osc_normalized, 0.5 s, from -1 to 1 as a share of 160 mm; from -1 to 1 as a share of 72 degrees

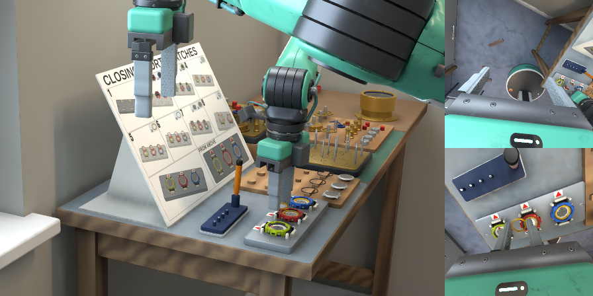R 485 -104 55, 0 -1 -100, -38 -92 1, 29. L 629 217 309, 0 0 -100, 0 -100 0, 110. Base. Camera 373 1141 545, 17 -94 -30, -98 -19 4

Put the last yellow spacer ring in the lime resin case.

[-0.020, 0.283, -0.048, 0.004, 0.002, 0.000, 0.52, 0.000, 0.005, -0.001, 0.000, 0.000, 0.000, -1.00, 0.000, 0.000, 0.000]
